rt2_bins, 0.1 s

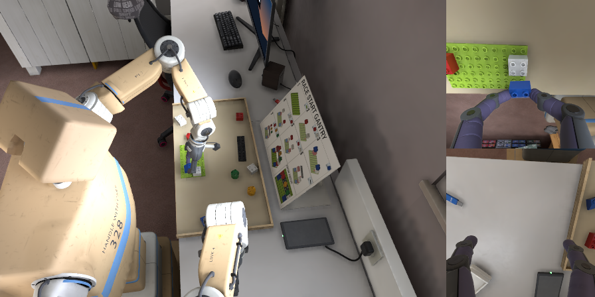R 390 -123 153, 0 0 -100, 0 100 0, 126, tips 0 -74 146, 0 74 147. L 287 285 73, -27 -2 -96, 6 -100 0, 25, tips 0 20 145, 0 -21 146. Base. Camera 333 -420 1110, 7 59 -80, 99 -12 -1

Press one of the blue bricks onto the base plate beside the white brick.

0 128 128 128 128 128 128 0 128 128 128 128 128 128 127 129 123 128 128 126 235 128 128 128 128 128 128 128 128 128
